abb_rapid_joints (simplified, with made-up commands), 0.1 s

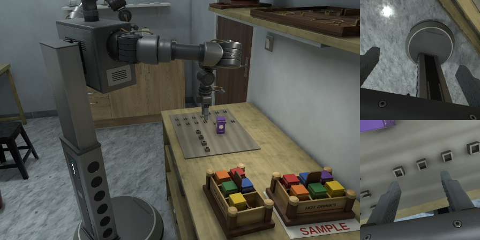R joints 84 47 -107 113 -72 -12 13, 438 -320 150, -1 0 -100, -62 -78 1, 58. L joints 136 29 -111 144 -59 25 -156, 339 191 416, 0 0 -100, 0 -100 0, 110. Torso joints 865. Base. Camera -519 -1152 770, 61 65 -46, 72 -69 -2
T_ROB_R: MoveAbsJ [84.2,47.4,-107.3,113.1,-71.8,-11.6,12.7], v10, fine, tool0;
T_ROB_R: g_MoveTo 58.2;
T_ROB_L: MoveAbsJ [135.6,28.9,-111.0,144.0,-59.2,25.2,-155.5], v10, fine, tool0;
T_ROB_L: g_MoveTo 110.0;
Set_torso [864.7];
Set_base [0.0,0.0,0.0];

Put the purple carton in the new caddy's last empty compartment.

T_ROB_R: MoveAbsJ [84.3,43.7,-106.1,99.6,-70.5,-7.5,4.6], v600, fine, tool0;
T_ROB_L: MoveAbsJ [135.7,28.9,-110.9,143.9,-59.2,25.4,-155.5], v10, fine, tool0;
